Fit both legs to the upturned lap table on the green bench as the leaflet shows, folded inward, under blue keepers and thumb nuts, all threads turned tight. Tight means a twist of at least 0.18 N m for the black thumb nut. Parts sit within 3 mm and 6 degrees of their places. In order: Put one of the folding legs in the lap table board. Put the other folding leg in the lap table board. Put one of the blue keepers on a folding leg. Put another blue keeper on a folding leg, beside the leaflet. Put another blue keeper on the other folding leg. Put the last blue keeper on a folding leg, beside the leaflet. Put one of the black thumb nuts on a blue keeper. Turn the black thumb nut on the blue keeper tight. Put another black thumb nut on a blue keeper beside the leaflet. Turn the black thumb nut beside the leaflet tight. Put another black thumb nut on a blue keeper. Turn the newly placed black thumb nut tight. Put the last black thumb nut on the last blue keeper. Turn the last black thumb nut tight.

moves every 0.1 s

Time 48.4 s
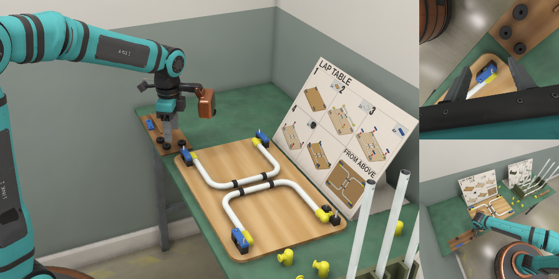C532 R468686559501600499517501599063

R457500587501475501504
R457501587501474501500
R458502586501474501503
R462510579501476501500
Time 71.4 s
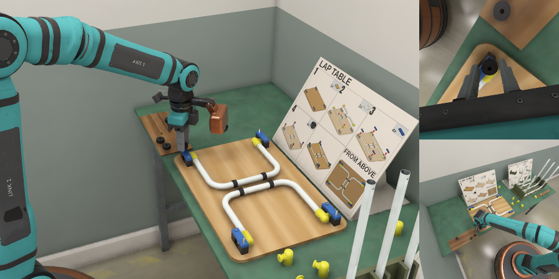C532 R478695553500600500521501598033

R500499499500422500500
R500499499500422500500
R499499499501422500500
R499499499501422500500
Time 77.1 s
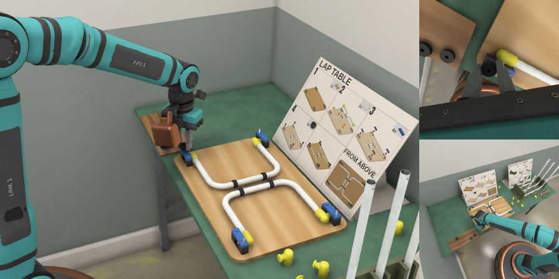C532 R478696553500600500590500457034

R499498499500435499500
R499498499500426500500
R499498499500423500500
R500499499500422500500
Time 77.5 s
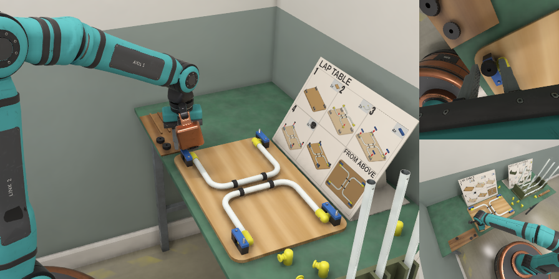C532 R478696553500600500597500524033

R500499499500422500500
R500499499500422499500
R499499499500422499500
R499498499500421499500
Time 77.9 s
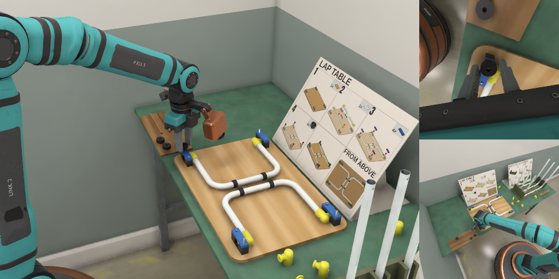C532 R478696553500600500550500587033

R499498499500421500500
R500498499500421500500
R500499499500422500500
R500499499500422500500
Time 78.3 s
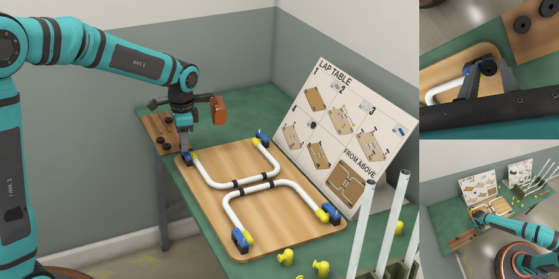C532 R478696553500600500471500596033

R499499499500422500500
R499499499500422500500
R500499499500422500500
R500499499500421500500
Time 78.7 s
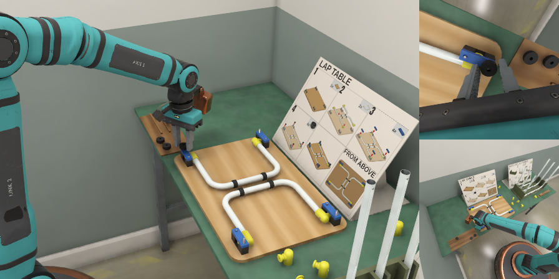C532 R478696553500600500411500546033

R500499499500421500500
R500498499500421500500
R500498499500422500500
R500498499500422500500
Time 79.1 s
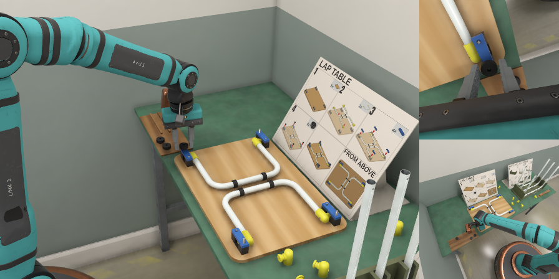C532 R478696553500600500406500467033

R500499499499422500500
R499499499499422500500
R499499499499422500500
R499499499499421500500
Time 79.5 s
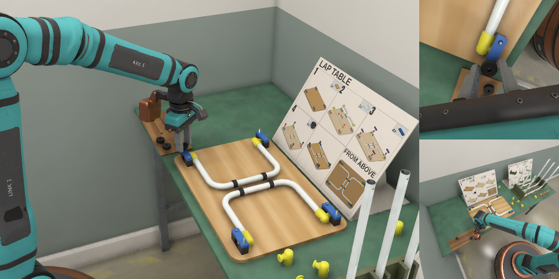C532 R478696553500600500458500409033

R500499499499421500500
R500499499499421500500
R500499499499431500500
R500498499500452500500
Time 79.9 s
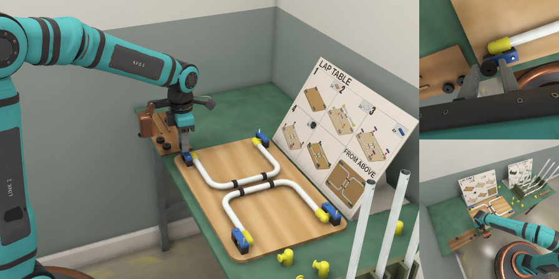C532 R478696553500600500536500407033

R499498499500483500467
R499498499500520500500
R499499499500550500500
R500499499500569500500
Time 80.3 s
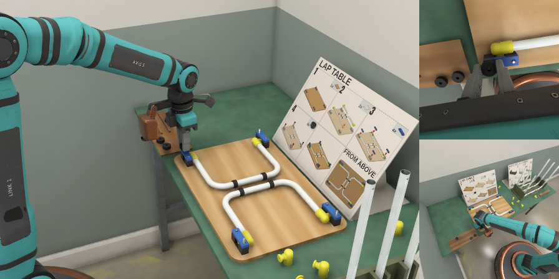C532 R478696553500600500537500407024

R500499499501577500500
R500499499501579500500
R500499499501580500500
R500499499501580500500
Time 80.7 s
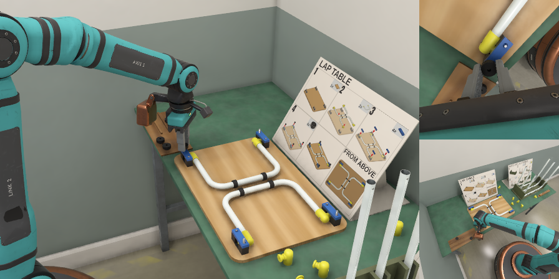C532 R478696553500600500469500405024

R500499499501580500500
R500499500501580500500
R500499500501580500500
R500499500501581499500
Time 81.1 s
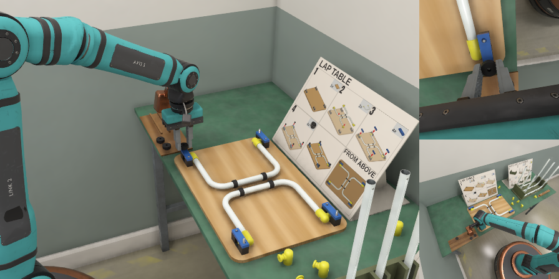C532 R478696553499600499405499468024

R500499500501581499500
R500499499501581499500
R500499499501580499500
R500499499501580499500
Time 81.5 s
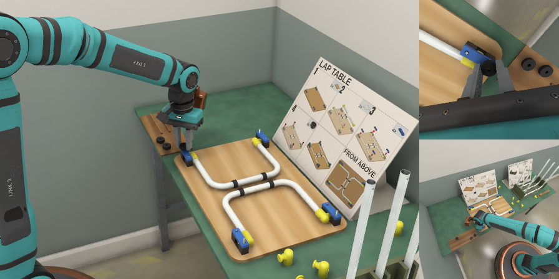C532 R478696553500600500412500548024

R500499499500580499500
R499499499500580500500
R499499499500581500500
R499499499500581500500
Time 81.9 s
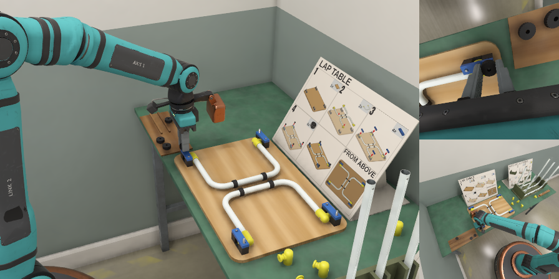C532 R478696553500600500476500597024

R499499499500581500500
R499499499500580500500
R499499499500580500500
R500499499500580500500
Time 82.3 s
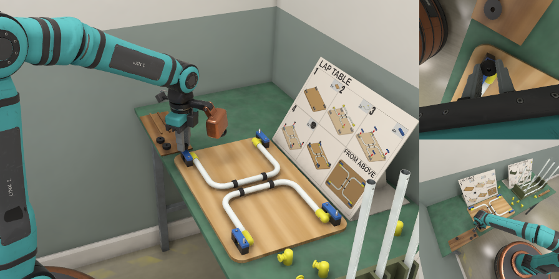C532 R478696553500600500555500584024

R500499499501580500500
R500499500501580500500
R500499500501581500500
R500499500501581500500
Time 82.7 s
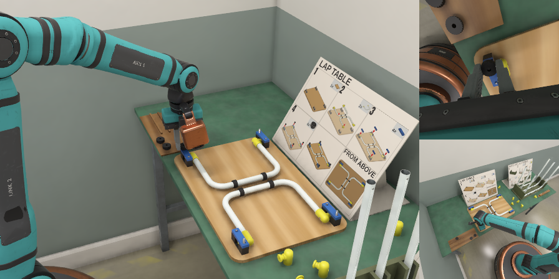C532 R478696553500600500599500516024

R500499500501570500500
R500499500501548500500
hold
R500499500501511500500
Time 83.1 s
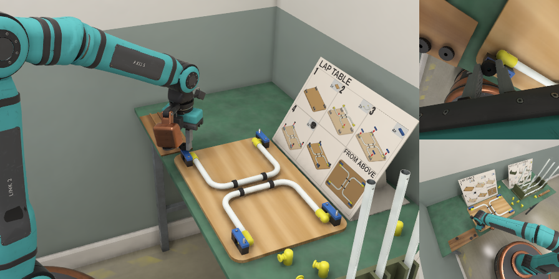C532 R478696553500600499591500458024

hold
hold
hold
hold
R500499499500500500500
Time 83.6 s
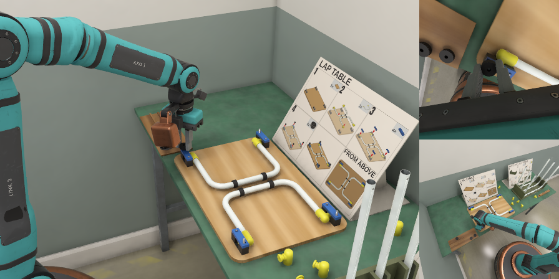C532 R478696553499600500589500454024

hold
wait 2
R500499500500477499510
R500499500500454500500
R500499500500434500500
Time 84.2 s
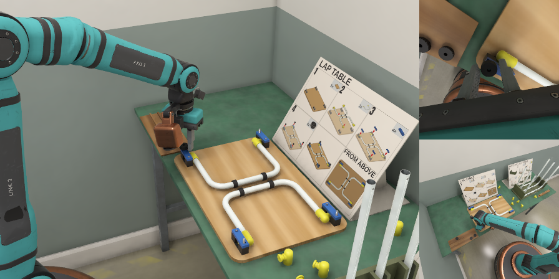C532 R478696553500600499595500468034

R499498499500426500500
R499498499500423500500
R499498499500422500500
R499499499500422500500
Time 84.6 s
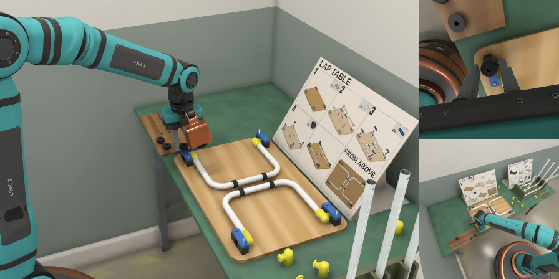C532 R478696553500600500590500543034

R500499499500421500500
R499499499500421500500
R500499499500421500500
R499499499501422500500
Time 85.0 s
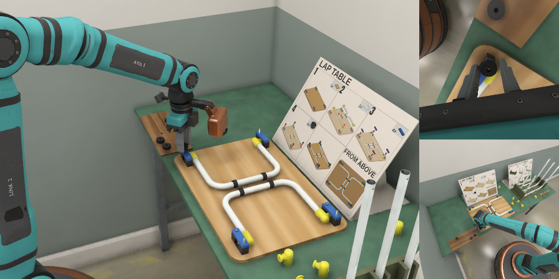C532 R478696553500600499531501595034

R500499499501422500500
R499498499501422500500
R500498499500422500500
R500498499500422500500
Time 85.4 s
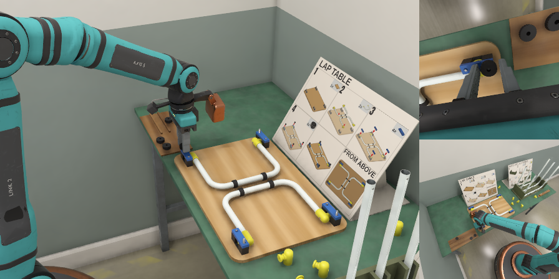C532 R478696553500600500462500593034

R500499499500422500500
R500499499500421500500
R499499499500421500500
R499499499500421500500
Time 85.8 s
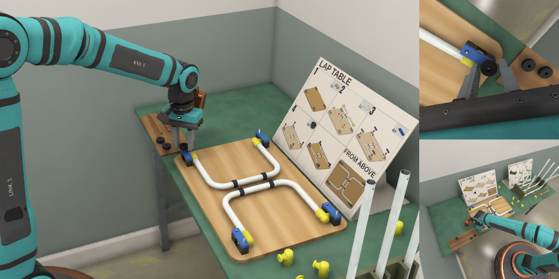C532 R478696553500600500407500537034

R500499499500422500500
R500499499500422500500
R500498499500422500500
R500498499500422500500
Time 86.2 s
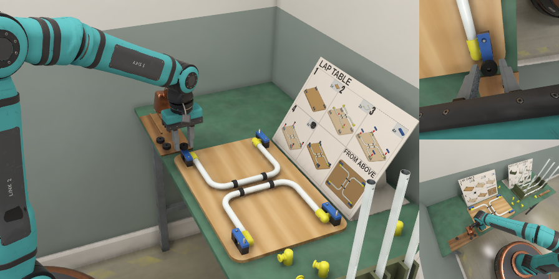C532 R478696553500600500414500449034

R500498499499422500500
R500499499499421500500
R500499499499421500500
R499499499499421500500
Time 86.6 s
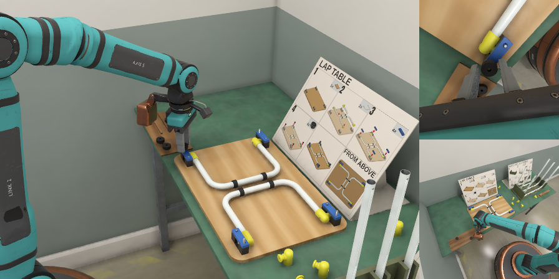C532 R478696553500600500477500403034

R499499499499422500500
R499499499499432500500
R500499499500452500500
R500499499500483500467
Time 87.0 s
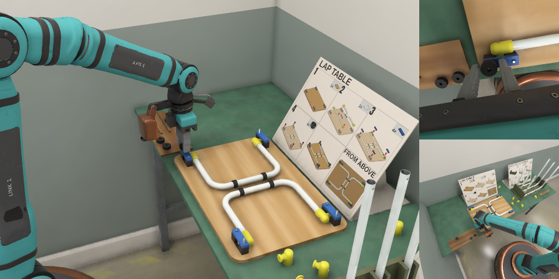C532 R478696553500600500548500412034

R500499499500520500500
R499499499500550500500
R499499499500568500500
R499499499500576500500
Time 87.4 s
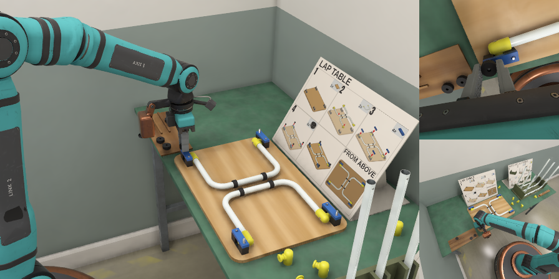C532 R478696553500600500519500402025

R499499499500579500500
R499499499501580500500
R500499499501580500500
R500499499501580500500
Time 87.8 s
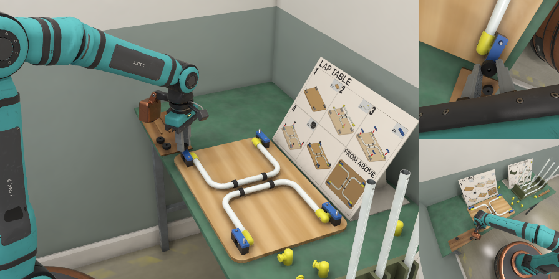C532 R478697553500600500442500419025

R500499499501580500500
R500499499501581500500
R499499499501581500500
R499499499501581500500
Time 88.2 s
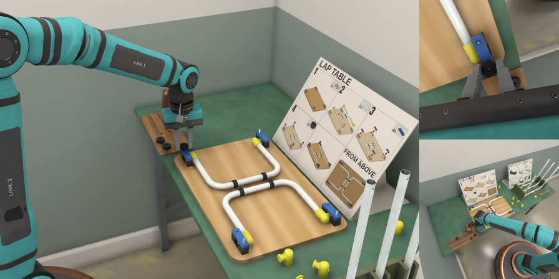C532 R478697553500600500401500488025

R500499499501580499500
R500499499501580499500
R500499499500580499500
R500499499500581499500
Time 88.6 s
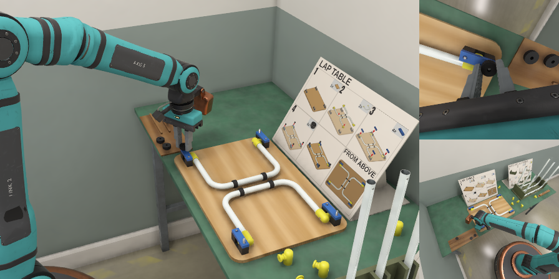C532 R478697553500600500424500565025

R500499499500581500500
R500499499500581500500
R500499499500580500500
R500499499500580500500
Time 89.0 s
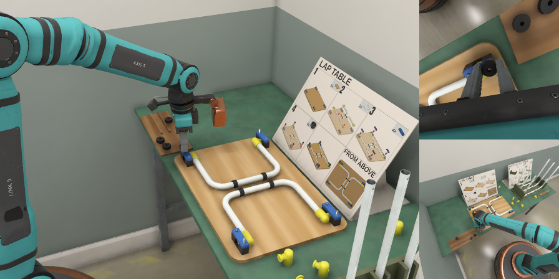C532 R478697553500600500496500600025

R500499499500580500500
R500499499500580500500
R500499499500580500500
R500499499500580500500
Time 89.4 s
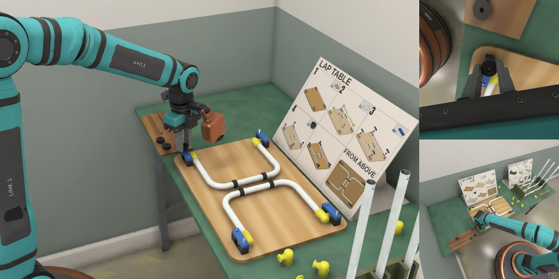C532 R478697553500600500571500571025

R500499499500581499500
R500499499500581499500
R500499499500581499500
R500499499501570500500
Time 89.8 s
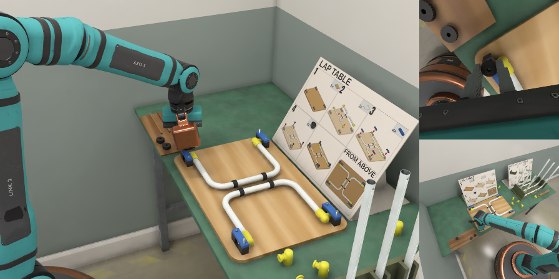C532 R478697553500600500600500495025

R500499499501548500500
hold
R500499499500511500500
hold
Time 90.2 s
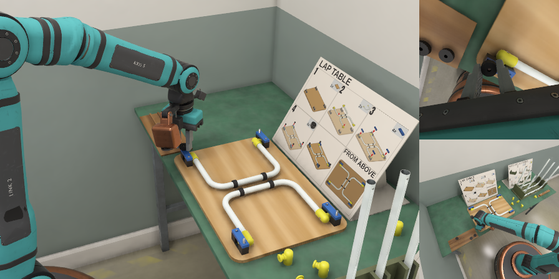C532 R478697553500600500590500456025

hold
hold
hold
R500499499500477500510
R500499499500455500508
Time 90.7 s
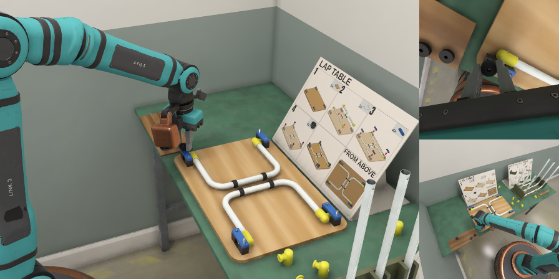C532 R478697553500600500590500457033

R499498499500435500500
R499498499500426499500
R499498499500423499500
R499499499500422499500
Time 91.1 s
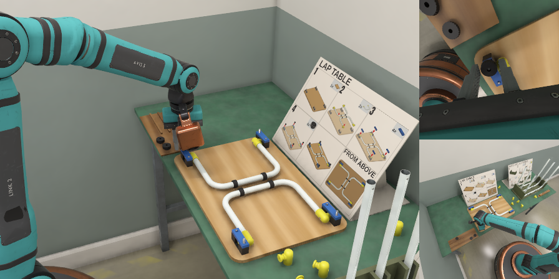C532 R478697553500600500597500524033

R500499499500422500500
R500499499500422500500
R500499499500422500500
R499498499500421500500
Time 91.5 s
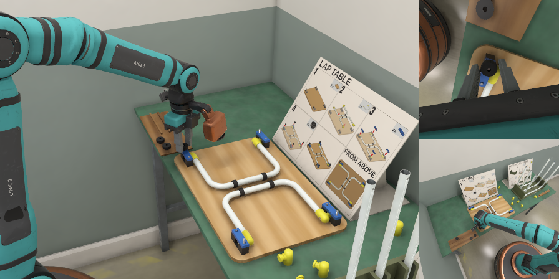C532 R478697553500600500550500587033

R499498499500421499500
R499498499500421500500
R499499499500422500500
R500499499500422500500
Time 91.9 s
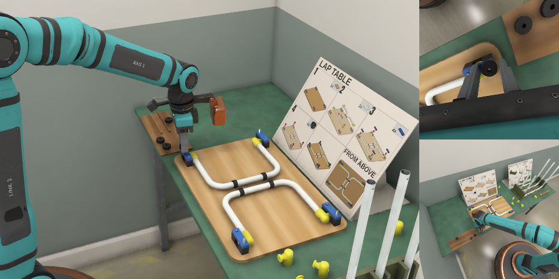C532 R478697553500600500471500596033

R500499499500422500500
R500499499500422500500
R500498499500422500500
R500499499500421500500
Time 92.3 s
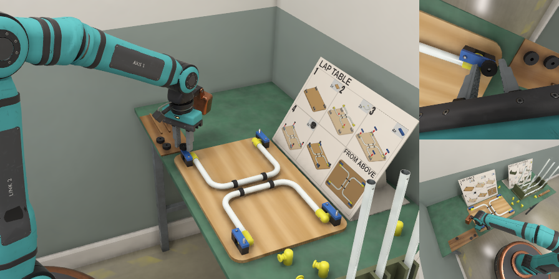C532 R478697553500600499411500546033

R500498499500421500500
R499499499500421500500
R499499499500422501500
R499499499500422501500
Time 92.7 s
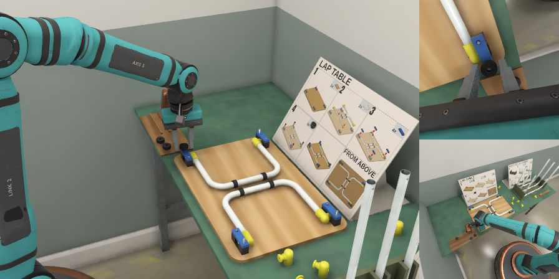C532 R478697553501600500406501467033

R500499499499422500500
R500499499500422500500
R500499500500422500500
R500499500499422500500
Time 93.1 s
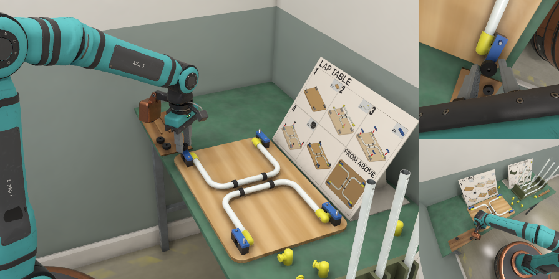C532 R478697553500600500458500409033

R500499499499421500500
R499498499499421500500
R499498499499431500500
R499498499500452500500
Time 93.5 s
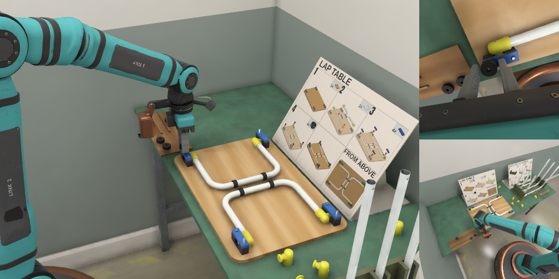C532 R478697553500600500536500407033

R500499499500483500467
R500499499500520500500
R500499499500550500500
R500499499500569500500
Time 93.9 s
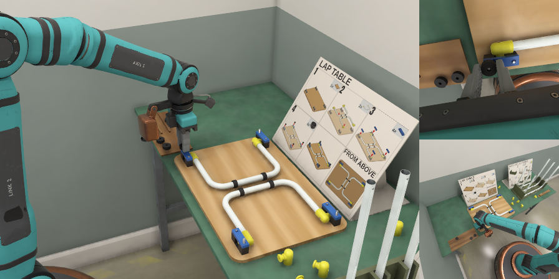C532 R478697553500600500537500407025

R500499499500577500500
R500499499500580500500
R500499499501581500500
R500499499501581500500
